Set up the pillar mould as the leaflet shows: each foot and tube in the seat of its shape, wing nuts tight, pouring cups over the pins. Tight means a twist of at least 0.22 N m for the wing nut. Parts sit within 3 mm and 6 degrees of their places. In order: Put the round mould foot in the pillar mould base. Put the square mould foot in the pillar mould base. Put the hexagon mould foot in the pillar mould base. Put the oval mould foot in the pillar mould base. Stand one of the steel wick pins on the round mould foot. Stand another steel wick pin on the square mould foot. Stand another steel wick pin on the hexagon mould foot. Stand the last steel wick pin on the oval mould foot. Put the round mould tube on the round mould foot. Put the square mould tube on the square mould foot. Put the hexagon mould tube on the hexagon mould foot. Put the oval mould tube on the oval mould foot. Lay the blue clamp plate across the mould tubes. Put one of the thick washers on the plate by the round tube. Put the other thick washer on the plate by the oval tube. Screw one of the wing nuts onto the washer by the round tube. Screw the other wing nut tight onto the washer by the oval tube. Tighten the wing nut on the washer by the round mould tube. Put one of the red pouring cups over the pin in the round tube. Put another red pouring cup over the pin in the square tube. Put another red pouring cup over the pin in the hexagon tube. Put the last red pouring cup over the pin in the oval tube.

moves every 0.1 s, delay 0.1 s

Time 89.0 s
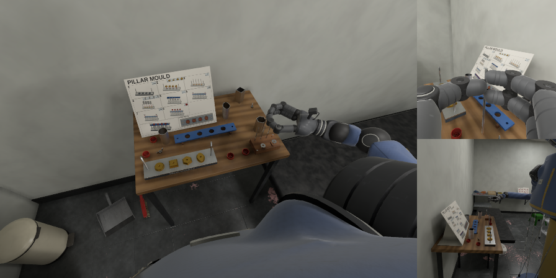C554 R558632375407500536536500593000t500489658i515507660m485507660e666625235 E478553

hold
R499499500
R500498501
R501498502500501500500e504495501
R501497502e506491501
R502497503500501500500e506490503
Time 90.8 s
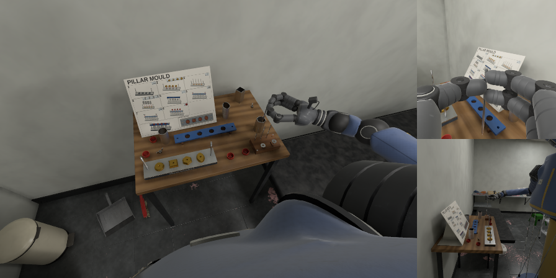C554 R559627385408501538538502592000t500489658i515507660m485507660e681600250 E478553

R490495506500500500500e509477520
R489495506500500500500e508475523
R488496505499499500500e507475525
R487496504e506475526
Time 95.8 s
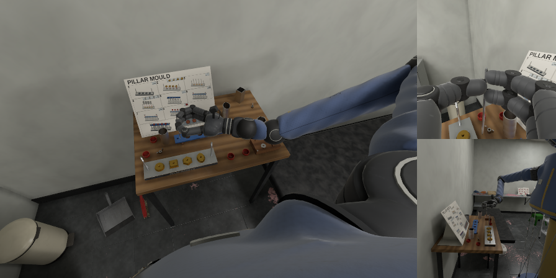C554 R469629366402503519519510598000t500489658i515507660m485507660e645572357 E478553

R470525481504496500500
R467530479504496500500e464527522
R467530478504496500500e462527521
R467530477504495500500e463528517
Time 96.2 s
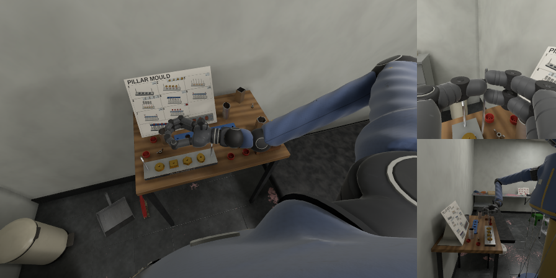C554 R456641358401502512512505599000t500489658i515507660m485507660e629584367 E478553

R470529479504496501500e466529513
R478526484503497501500e473524508
R486523489e482518504
R493516495
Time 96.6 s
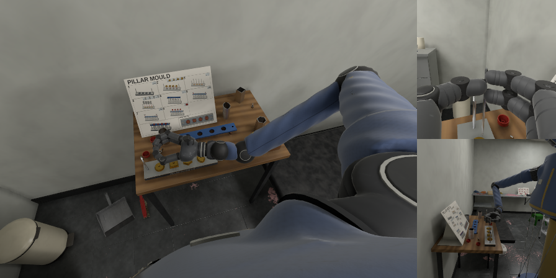C554 R445654350400500507507500600000t500489658i515507660m485507660e617595371 E478553

R497510497
R500504499
R500501499
hold
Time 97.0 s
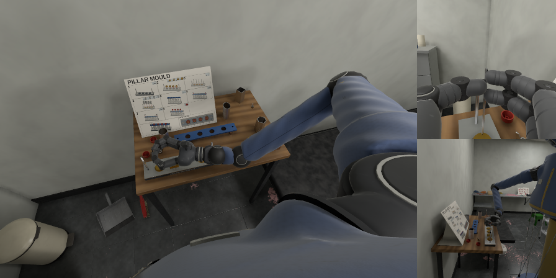C554 R444658350400500507507500600000t500489658i515507660m485507660e616597371 E478553

hold
hold
R499505498
R498510498
R498509499
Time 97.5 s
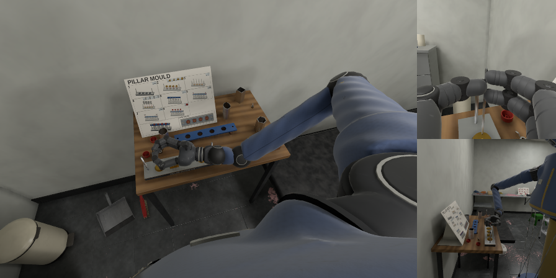C554 R444660349400500507507500600000t500489658i515507660m485507660e615599371 E478553

R499506500t500506496m500498499
R500505499
R500505498
R500507498e496502501
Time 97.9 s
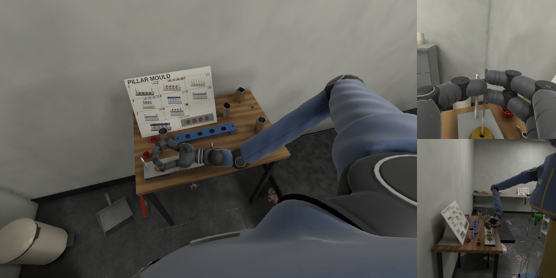C554 R444663350400500507507500600000t500489658i515507660m485507660e615600370 E478553

R499508499e497502501
R499509499
R500509498
R500507499
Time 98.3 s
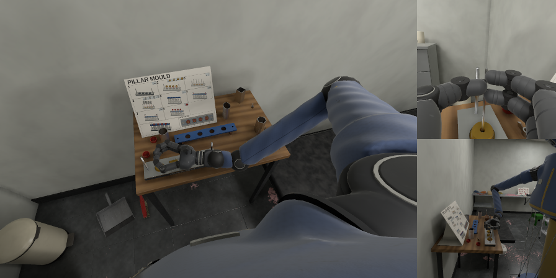C554 R444666350400500507507500600000t500489658i515507660m485507660e613602371 E478553

R499505499
hold
hold
hold
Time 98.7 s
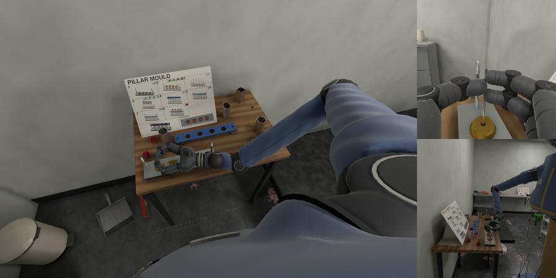C554 R444669349400500507507500600000t500489658i515507660m485507660e612604370 E478553

Rt500503498i500498499m500499500
R500498499t500499500i500499500m500499500
Rt500498500i500502500m500502500
R499497499t500497500i500503500m500503500
R499493498t500496500i500506500m500506500
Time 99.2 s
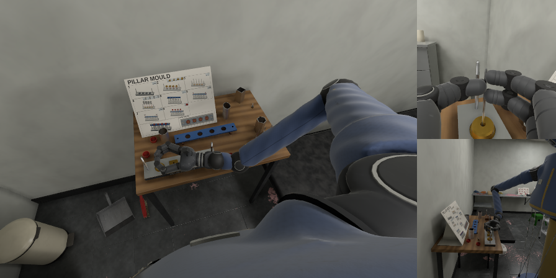C554 R444669350400500507507500600000t500488658i515508660m485508660e613604370 E478553

R500488498t500490500i500512500m500512500
R502478499t500492500e508485503
R506469501t500494500e514478502
R515462503e526471497
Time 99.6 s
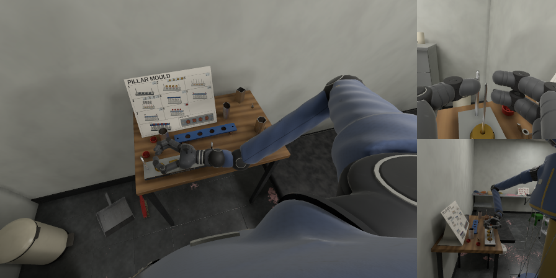C554 R445660350400500507507500600018t500479659i515519660m485519660e616598371 E478553

R526460505e536466491
R538469509e546465483
R546480512
R551491514e555479464
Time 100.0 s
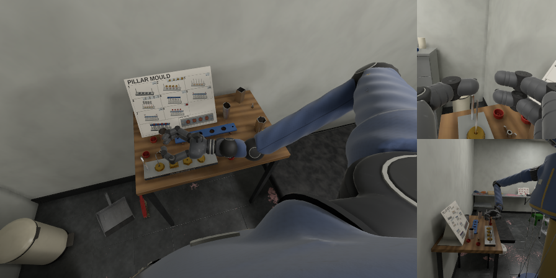C554 R461647354400501507507500600020t500478659i515520660m485520660e634584364 E478553

R552499514
R553502514501500500500
R552502515
R552502515
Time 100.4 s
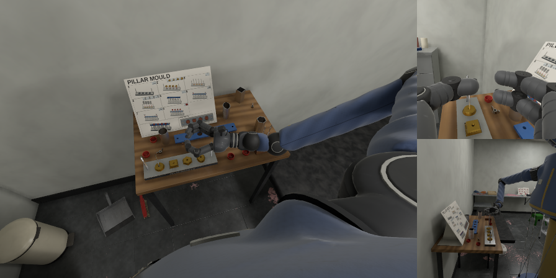C554 R484647361400501508508500600020t500478659i515520660m485520660e654576348 E478553

R552502514500500501500e529480470
R553502514
R552502514
R552502514500501500500
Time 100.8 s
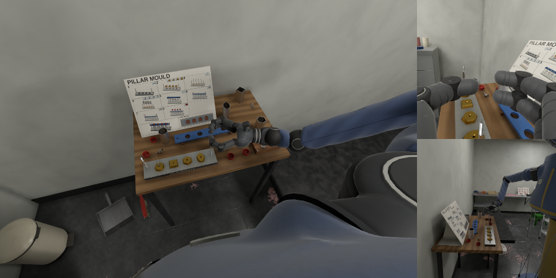C554 R507649367400500508508500600020t500478659i515520660m485520660e666567333 E478553

R552502514
R553502514
R552502514
R552502515
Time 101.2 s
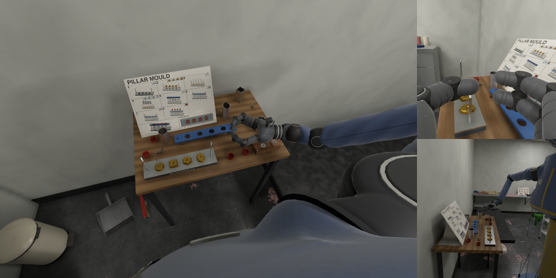C554 R530650373400500509509500600020t500478659i515520660m485520660e674561321 E478553

R552501515
R553501514500501500500
R552502514
R552502514
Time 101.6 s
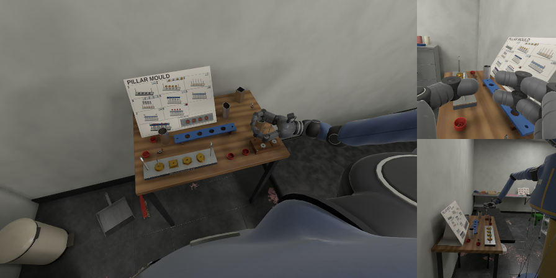C554 R551651379400500510510500600020t500478659i515520660m485520660e678558314 E478553

R551502514
R551503514
R547506513501501501500
R534513509
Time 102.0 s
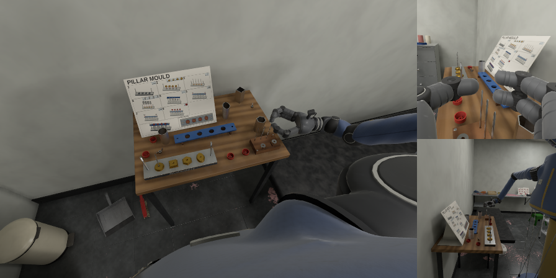C554 R576653386400500510510500600020t500478659i515520660m485520660e679556310 E478553

R521520505
R508518502
R500512500
R498505499
